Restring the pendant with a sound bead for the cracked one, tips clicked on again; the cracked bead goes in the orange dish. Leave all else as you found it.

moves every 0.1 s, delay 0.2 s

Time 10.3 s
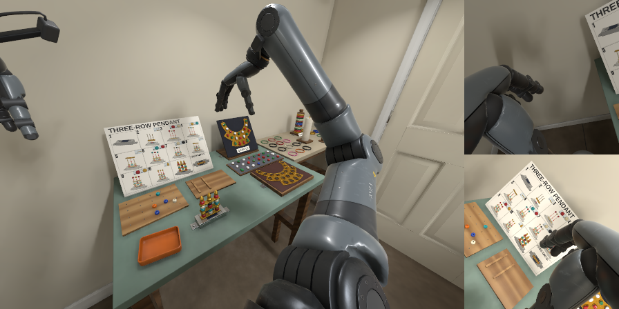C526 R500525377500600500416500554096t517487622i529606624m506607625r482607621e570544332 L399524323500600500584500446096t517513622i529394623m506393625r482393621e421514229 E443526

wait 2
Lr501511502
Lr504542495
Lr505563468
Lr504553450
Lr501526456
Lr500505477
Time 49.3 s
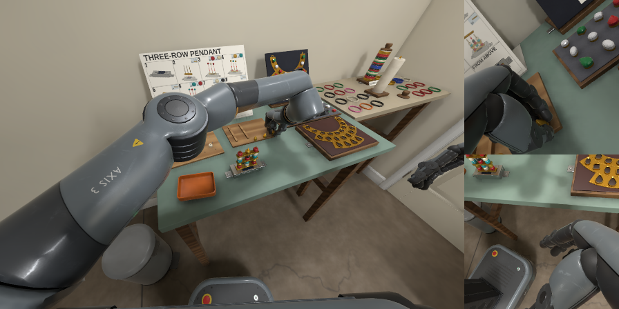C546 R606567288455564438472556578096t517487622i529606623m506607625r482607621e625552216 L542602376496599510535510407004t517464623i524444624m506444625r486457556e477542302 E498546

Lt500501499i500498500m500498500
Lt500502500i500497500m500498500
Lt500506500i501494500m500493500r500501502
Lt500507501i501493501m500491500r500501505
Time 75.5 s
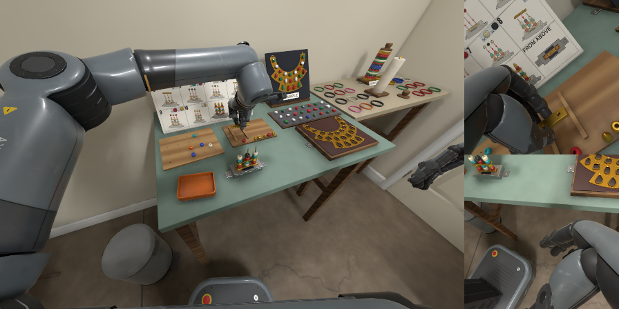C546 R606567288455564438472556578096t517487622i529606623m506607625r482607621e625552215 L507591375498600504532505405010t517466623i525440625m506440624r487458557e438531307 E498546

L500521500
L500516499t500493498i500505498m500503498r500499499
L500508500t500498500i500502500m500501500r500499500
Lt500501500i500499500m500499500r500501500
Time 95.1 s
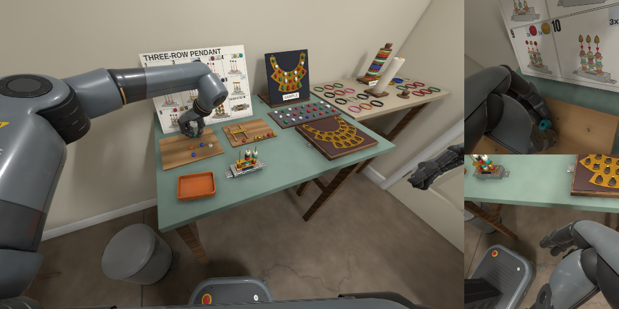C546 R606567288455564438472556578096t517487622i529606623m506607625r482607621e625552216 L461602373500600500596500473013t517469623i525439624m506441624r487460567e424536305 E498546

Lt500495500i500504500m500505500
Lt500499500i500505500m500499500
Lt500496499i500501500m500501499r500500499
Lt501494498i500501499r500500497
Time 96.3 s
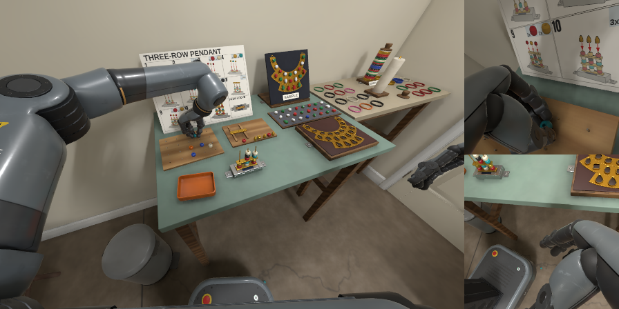C546 R606567288455564438472556578096t517487622i529606623m506607625r482607621e625552216 L461601373500600500596500473007t517467624i524442625m506445625r487460561e424535305 E498546

L502477498500501500500
L509476490500506500500
L517480482500511500500
L522484478500513500500
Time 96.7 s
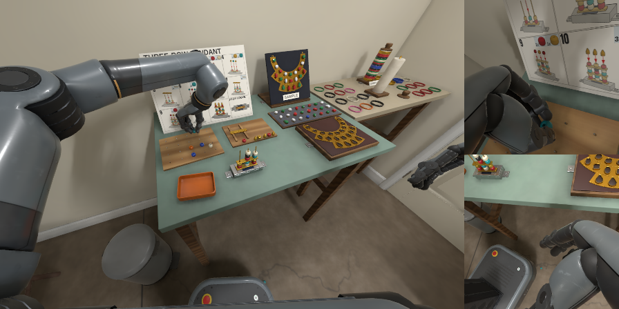C546 R606567288455564438472556578096t517487622i529606623m506607625r482607621e625552216 L463593371500600500595500470007t517467624i524442625m506444625r487459560e423531303 E498546

L524487477500514500500
L524488477500514500500
L524488476499515500500
L524488476499515500500
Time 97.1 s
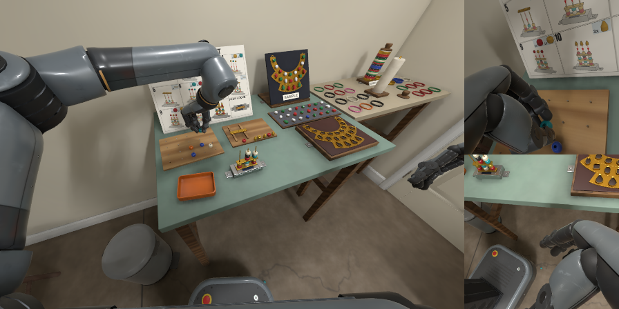C546 R606567288455564438472556578096t517487622i529606623m506607625r482607621e625552216 L473587362500600501587500451007t517467624i524442625m506444625r487459560e421526301 E498546

L524487476500514500500
L524488476500514500500
L524488476500515500500
L524488476499515500500
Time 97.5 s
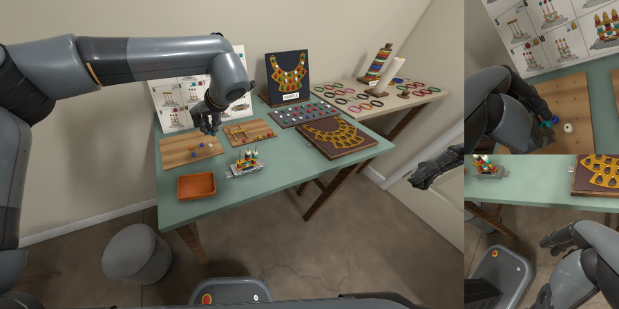C546 R606567288455564438472556578096t517487622i529606623m506607625r482607621e625552216 L483582351500600501574500433007t517467624i524442625m506445625r487459560e421522300 E498546

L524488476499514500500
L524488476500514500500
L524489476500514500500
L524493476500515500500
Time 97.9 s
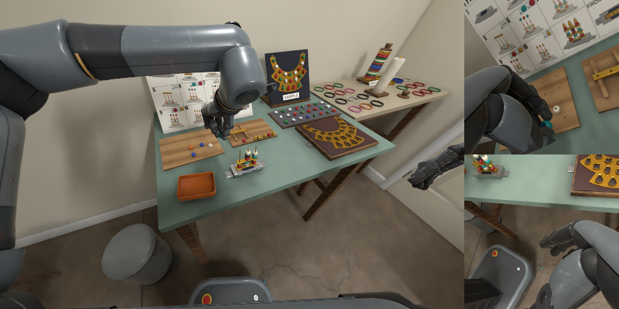C546 R606567288455564438472556578096t517487622i529606623m506607625r482607621e625552216 L494576341500600500558500419007t517467624i524442625m506445625r487459560e422519299 E498546

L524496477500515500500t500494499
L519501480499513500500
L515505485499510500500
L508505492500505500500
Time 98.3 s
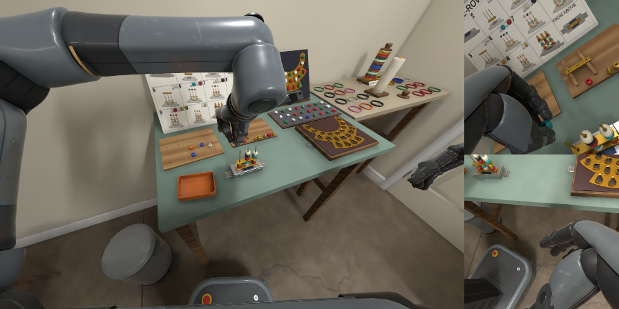C546 R606567288455564438472556578096t517487622i529606623m506607625r482607621e625552216 L503575331500600500539500408007t517467624i524442625m506445625r487459560e425517299 E498546

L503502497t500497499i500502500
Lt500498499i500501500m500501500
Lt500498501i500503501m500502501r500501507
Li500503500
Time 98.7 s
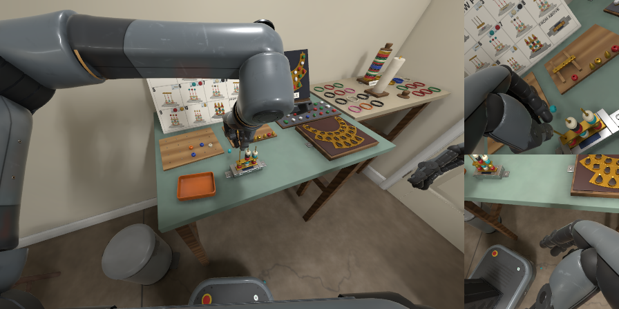C546 R606567288455564438472556578096t517487622i529606623m506607625r482607621e625552216 L506576329500600500535501406000t517460622i524446624m506447624r487459560e426518299 E498546

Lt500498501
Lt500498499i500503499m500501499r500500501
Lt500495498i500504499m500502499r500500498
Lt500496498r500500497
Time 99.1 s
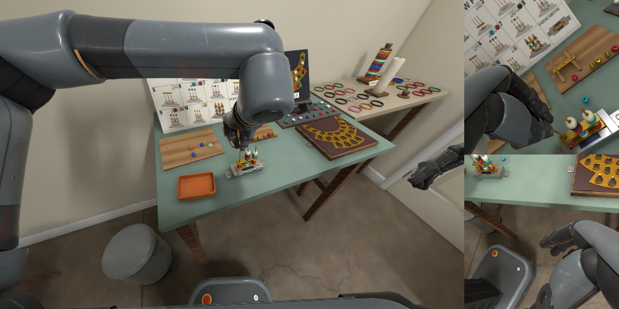C546 R606567288455564438472556578096t517487622i529606623m506607625r482607621e625552216 L506576329500600500535500406000t517460624i524447625m506449625r487460567e426518299 E498546

L500499502500502500500t500497499i500502499m500501499
L502496505500506500500t500503500i500496500m500495500r500500499
L504495508500509500500t500510500i501490500m500487500r500500502
L504497511500512500500t500513500i501486500m500486500r500500503
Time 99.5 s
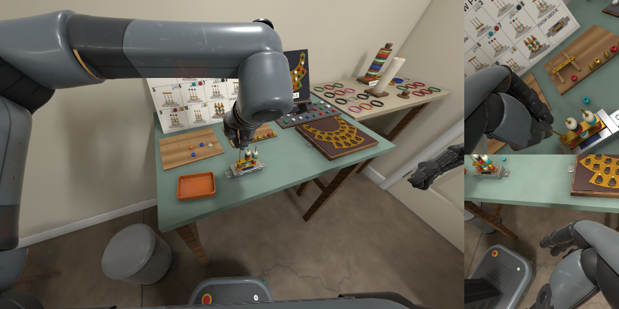C546 R606567288455564438472556578096t517487622i529606623m506607625r482607621e625552216 L506575330500600500531500405000t516460623i524447625m506449624r487460564e425518299 E498546

L505499513500514500500m500488500
L505499514500515499500
L506499513500515499500
L505500513500515500500
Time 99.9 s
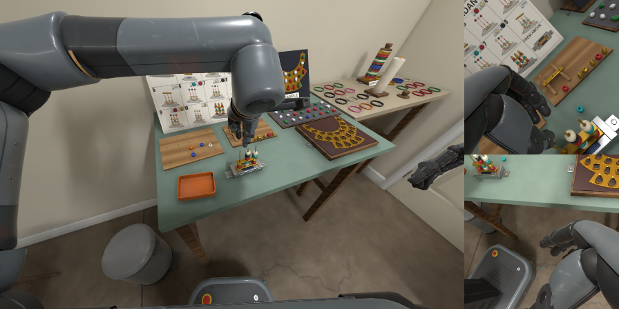C546 R606567288455564438472556578096t517487622i529606623m506607625r482607621e625552216 L508574335500600500512500401022t516472623i525434625m506434624r487460567e422519299 E498546

L505500513500515500500
L505500513500515500500
L505500513500515500500
L506500513501515499500
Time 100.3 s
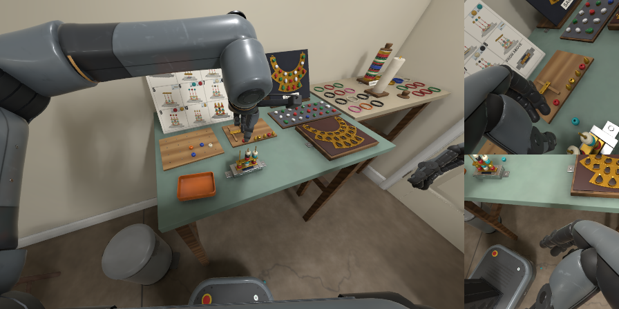C546 R606567288455564438472556578096t517487622i529606623m506607625r482607621e625552216 L511574341499600500489500401023t516473623i525433625m506433624r487460567e420523299 E498546

L506502513500516499500
L505504512500518500500
L503509510500518500500
L502514507500518499500
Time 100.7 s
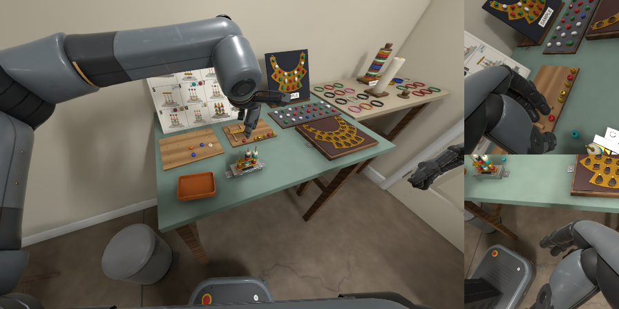C546 R606567288455564438472556578096t517487622i529606623m506607625r482607621e625552216 L513575347499600500465500406023t516473623i525433625m506433624r487460567e418527300 E498546

L501518505500517499500
L500520502500516500500
L500521500500514500500
L500522500500510500500
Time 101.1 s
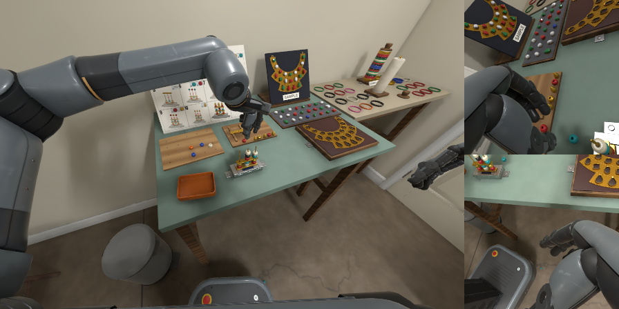C546 R606567288455564438472556578096t517487622i529606623m506607625r482607621e625552216 L514582349500600500442500418023t516473623i525433625m506433624r487460567e415534301 E498546

L500524500500506500500
L500526499500503500500
L500522499
L500512500
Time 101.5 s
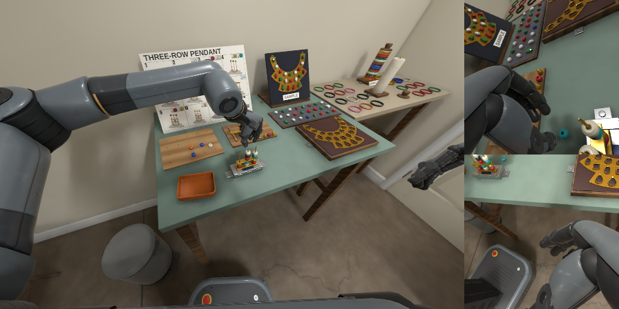C546 R606567288455564438472556578096t517487622i529606623m506607625r482607621e625552216 L514593349500600500434500425023t516473623i525433625m506433624r487460567e414540302 E498546

hold
hold
L500507501t500499500i500501500
L501513502t501498500
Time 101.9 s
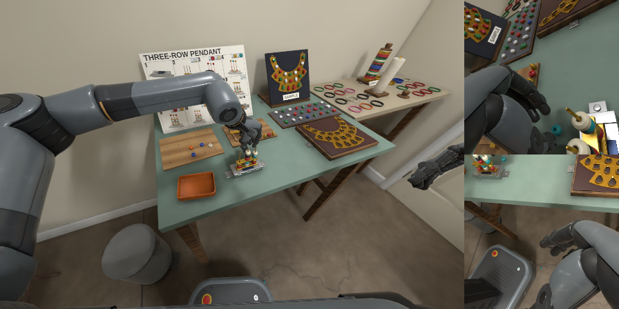C546 R606567288455564438472556578096t517487622i529606623m506607625r482607621e625552216 L514596349500600500434500425023t516473623i525433625m506433624r487460567e414542302 E498546

L501516501t501496500i500502500m500501500r500500497
L501515500t500501500i500499500m500499500r500500499
L500512500t500497500i500502500m500501500r500500499
L500509500t500502500i500500501r500500502
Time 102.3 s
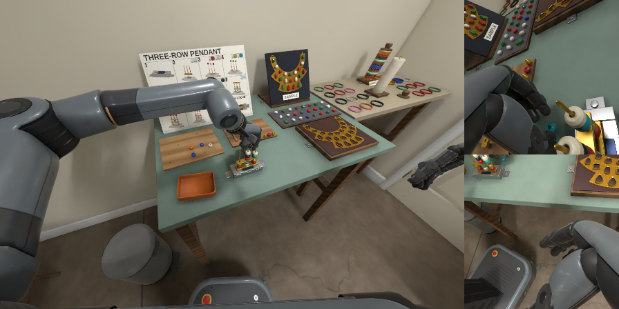C546 R606567288455564438472556578096t517487622i529606623m506607625r482607621e625552216 L514602349500600500434500425020t517470623i525435625m506433624r487460565e414544303 E498546

L500505500t500498500i500501500m500501500r500500501
Lt500502501i500499500m500501501r500500501
hold
hold
Lt500499500i500503500m500503500
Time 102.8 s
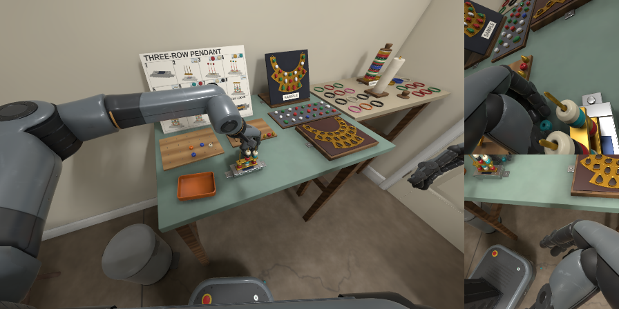C546 R606567288455564438472556578096t517487622i529606623m506607625r482607621e625552216 L515603350500600500434500425019t517470624i525435625m506434625r487460567e414545303 E498546

Lt500495500i500505500m500506500
hold
Li499505500m500506500
Lt501494500i500505500m500506500
L500504501t501493500i499505500m500506500
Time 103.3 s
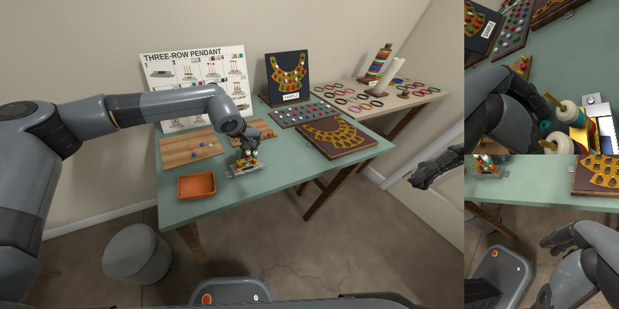C546 R606567288455564438472556578096t517487622i529606623m506607625r482607621e625552216 L515603349500600500434500425013t516469624i525439625m506440625r487460567e415545303 E498546

Lt501497499i500502499m500502499
Lt501493498i500502499m500502498r500500499
Lr500500497
Lt501491498i500503499m500503499
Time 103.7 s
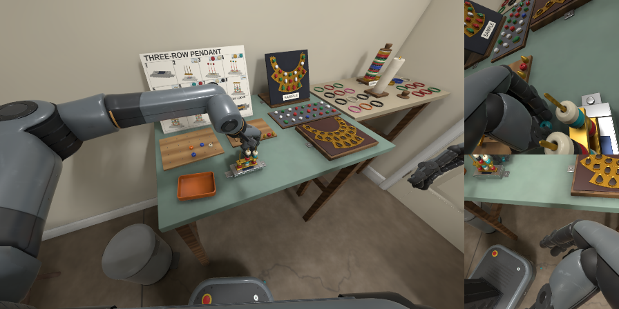C546 R606567288455564438472556578096t517487622i529606623m506607625r482607621e625552216 L515603349500600500434500425009t516468625i524442625m506443625r487460567e415545303 E498546

Lr500500497
Lr500500497
hold
hold
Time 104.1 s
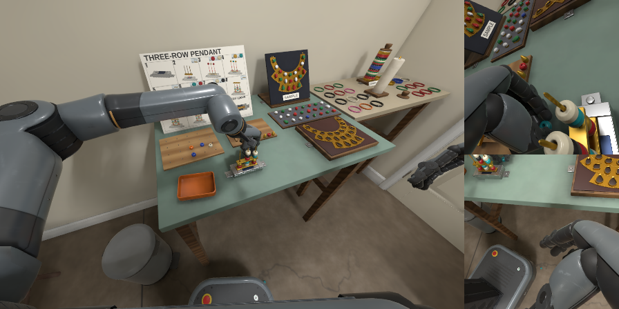C546 R606567288455564438472556578096t517487622i529606623m506607625r482607621e625552216 L515603349500600500434500425009t516468624i524442624m506443625r487460563e415545303 E498546

L500501501r500499499
L500498501
L500494501
L500490500
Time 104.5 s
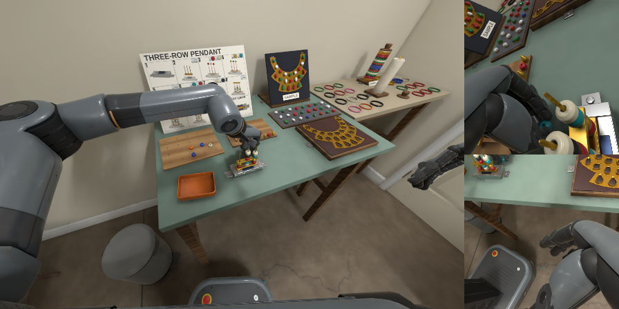C546 R606567288455564438472556578096t517487622i529606623m506607625r482607621e625552216 L515603349499600500434499425008t517467624i524442624m506443625r487459561e415545303 E498546

L499488499
L499488499
L500492500
hold
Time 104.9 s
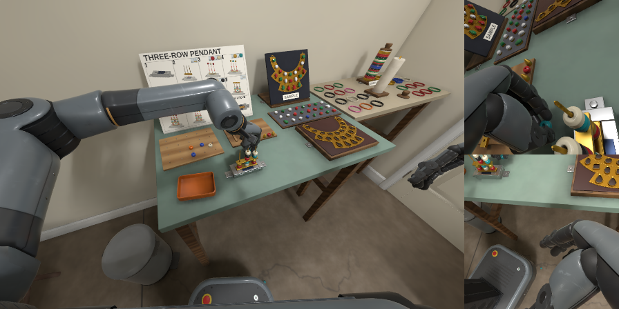C546 R606567288455564438472556578096t517487622i529606623m506607625r482607621e625552216 L514599349500600500434500425007t517467624i524442625m506443625r487459561e414543302 E498546

hold
hold
L500492500
L500484500e499490498
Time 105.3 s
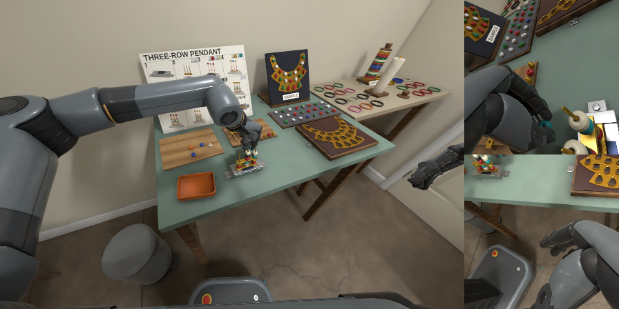C546 R606567288455564438472556578096t517487622i529606623m506607625r482607621e625552216 L514598349500600500434500425007t517467624i524442625m506443625r487459561e414543302 E498546

L500478500
L500475499
L500476500500495500500t499493498
L500478501500490500500
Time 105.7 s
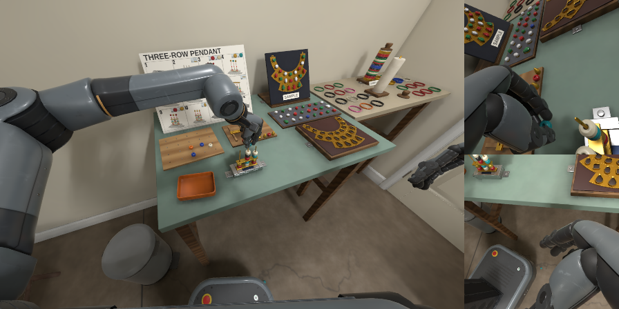C546 R606567288455564438472556578096t517487622i529606623m506607625r482607621e625552216 L515589349500600500434500425007t517467624i524442625m506443625r487459561e414538302 E498546

L500480500500488500500
L500480499500488500500
L499480498500488500500t500494498
L498481497500488500500
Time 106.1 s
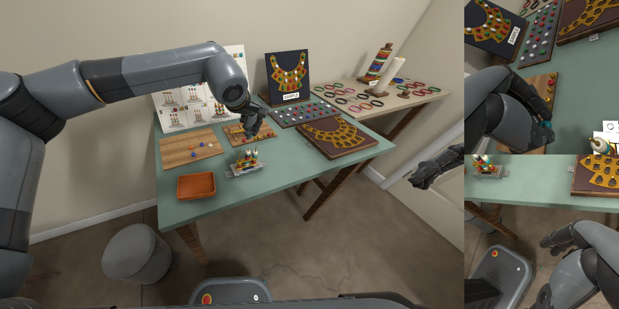C546 R606567288455564438472556578096t517487622i529606623m506607625r482607621e625552216 L515580349500600500447500415007t516466624i524442625m506443625r487459561e416532301 E498546

L497487494500486500500
L497493491500483500500
L496498490500482500500
L495500490500484500500
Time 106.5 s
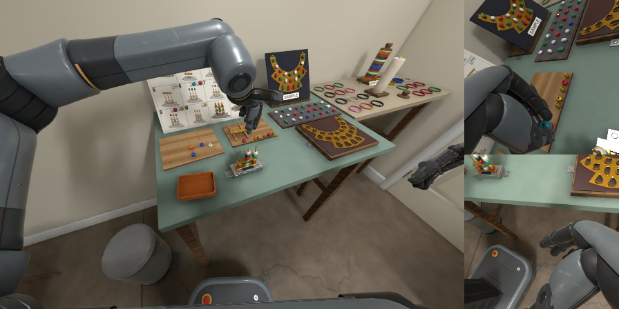C546 R606567288455564438472556578096t517487622i529606623m506607625r482607621e625552216 L514574347500600500466500406008t516467624i524442625m506443625r487459561e418526300 E498546

L495500489500487500500
L496499489500488501500
L496499490500489501500
L496500489500491500500
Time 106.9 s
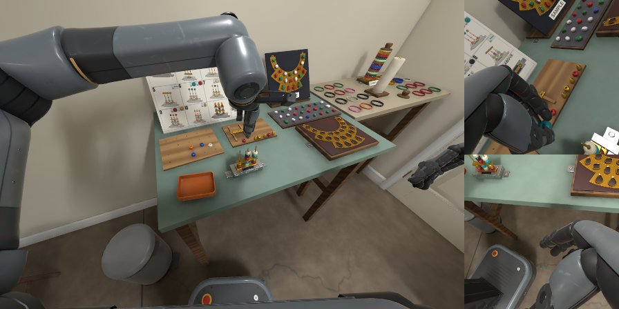C546 R606566288455564438472556578096t517487622i529606623m506607625r482607621e625552216 L512574342500600500487500401008t516467624i524442625m506443625r487459561e420523299 E498546

L495500489500491500500
L494500490500490500500
L495500490500490500500
L496500490500489500500
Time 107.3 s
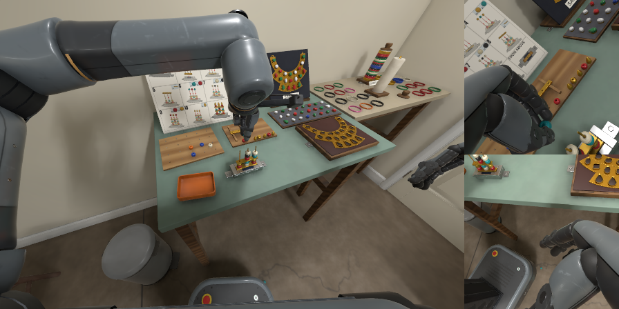C546 R606567288455564438472556578096t517487622i529606623m506607625r482607621e625552216 L509574337501600500504500400008t516467624i524442625m506443625r487459561e421520299 E498546

L496499489499488501500
L496499489499488501500
L495500490500489500500
L495501490500489500500
